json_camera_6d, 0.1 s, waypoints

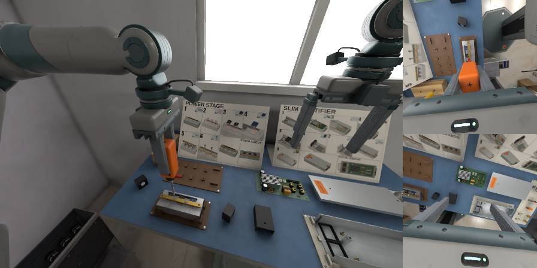R 320 28 353, 0 85 52, 99 8 -12, 128. L -90 79 368, 1 85 53, -20 52 -83, 42. Base. Camera 483, 0 -85 -53
{"right": {"position": [0.320, 0.028, 0.353], "rotation": [0.147, -0.518, 0.843, 0.989, 0.077, -0.125], "gripper": 0.128}, "left": {"position": [-0.090, 0.079, 0.368], "rotation": [0.979, 0.096, -0.177, -0.201, 0.518, -0.831], "gripper": 0.042}, "base": [0.000, 0.000, 0.000]}

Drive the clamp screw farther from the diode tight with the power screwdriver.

{"right": {"position": [0.321, 0.029, 0.353], "rotation": [0.147, -0.519, 0.842, 0.989, 0.077, -0.125], "gripper": 0.128}, "left": {"position": [-0.090, 0.078, 0.368], "rotation": [0.980, 0.097, -0.176, -0.201, 0.518, -0.831], "gripper": 0.032}, "base": [0.000, 0.000, 0.001]}
